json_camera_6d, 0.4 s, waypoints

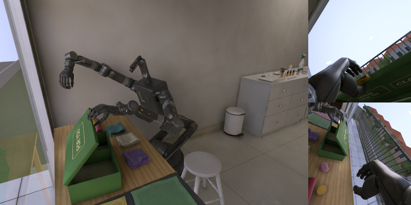R -600 -116 1317, 2 94 35, -10 35 -93, 28, tips 15 26 124, 21 68 126, 4 68 125, -13 69 122, -28 71 109. L -317 92 951, -67 70 -26, 46 66 59, 38, tips 15 -21 124, 21 -73 125, 4 -74 125, -13 -74 122, -28 -76 109. Base. Camera 1419, -1 -94 -35
{"right": {"position": [-0.600, -0.116, 1.317], "rotation": [0.995, 0.018, -0.097, -0.097, 0.353, -0.931], "gripper": 0.028, "thumb": [0.015, 0.026, 0.124], "index": [0.021, 0.068, 0.126], "middle": [0.004, 0.068, 0.125], "ring": [-0.013, 0.069, 0.122], "little": [-0.028, 0.071, 0.109]}, "left": {"position": [-0.317, 0.092, 0.951], "rotation": [-0.581, -0.281, 0.764, 0.459, 0.662, 0.592], "gripper": 0.038, "thumb": [0.015, -0.021, 0.124], "index": [0.021, -0.073, 0.125], "middle": [0.004, -0.074, 0.125], "ring": [-0.013, -0.074, 0.122], "little": [-0.028, -0.076, 0.109]}, "base": [0.000, 0.000, 0.000]}

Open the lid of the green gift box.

{"right": {"position": [-0.600, -0.115, 1.317], "rotation": [0.995, 0.018, -0.097, -0.097, 0.352, -0.931], "gripper": 0.028, "thumb": [0.015, 0.025, 0.124], "index": [0.021, 0.068, 0.126], "middle": [0.004, 0.068, 0.125], "ring": [-0.013, 0.069, 0.122], "little": [-0.028, 0.071, 0.109]}, "left": {"position": [-0.362, 0.065, 0.922], "rotation": [-0.606, -0.273, 0.747, 0.438, 0.670, 0.599], "gripper": 0.037, "thumb": [0.015, -0.021, 0.124], "index": [0.021, -0.073, 0.125], "middle": [0.004, -0.073, 0.125], "ring": [-0.013, -0.074, 0.122], "little": [-0.028, -0.076, 0.109]}, "base": [0.000, 0.000, 0.000]}
